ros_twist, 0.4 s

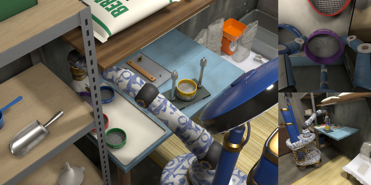R 661 127 824, 1 1 -100, 59 81 1, 85, tips 0 -52 147, 44 23 147, -44 23 147. Base. Camera -276 771 2091, 46 -49 -74, -74 -68 0

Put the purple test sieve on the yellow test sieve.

twist: {linear: {x: 0.000, y: 0.000, z: 0.012}, angular: {x: 0.00, y: 0.00, z: 0.00}}
gripper: {position: 0.070}
thumb: {thumb_x: 0.000, thumb_y: 0.000, thumb_z: 0.000}
index: {index_x: -0.002, index_y: 0.003, index_z: 0.000}
middle: {middle_x: 0.000, middle_y: 0.000, middle_z: 0.000}
cmd_vel: {linear: {x: 0.000, y: 0.000}, angular: {z: 0.000}}
